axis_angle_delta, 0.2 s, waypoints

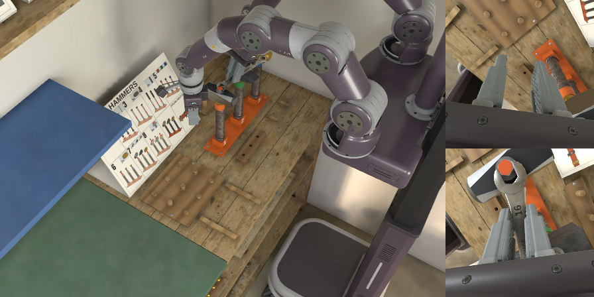R 512 -19 302, 13 29 -95, 94 -34 2, 17. L 525 197 306, 0 0 -100, 63 -78 0, 32. Base. Camera -85 1027 1452, 32 -53 -79, -85 -53 1

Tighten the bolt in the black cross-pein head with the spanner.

right position: -0.5 0.2 0.0; rotation: -0.09 -0.04 -1.00 5.0; gripper: 0.0
left position: 0.0 0.0 0.0
